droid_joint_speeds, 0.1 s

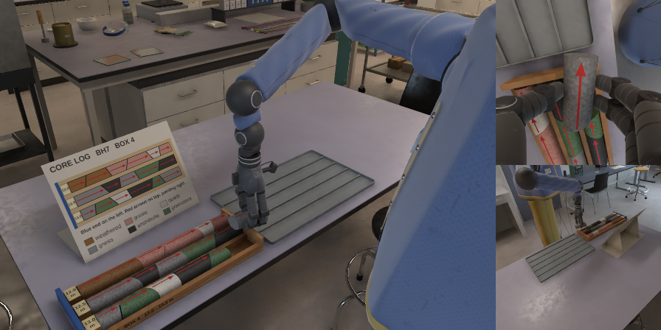R joints 94 42 -115 125 -70 -11 27, 573 -200 113, 0 -1 -100, -80 60 -1, 35, tips 0 -29 176, 15 29 178, -15 29 178. Torso joints 758. Base. Camera 102 650 857, 42 -75 -51, -87 -49 0

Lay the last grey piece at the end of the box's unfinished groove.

[-0.07, -0.25, 0.01, -0.10, 0.01, -0.02, -0.51, 0.86, 0.000, 0.000, 0.000, 0.000, 0.000, 0.000, 0.000, 0.000, 0.000, 0.000, 0.000, 0.000, 0.00]
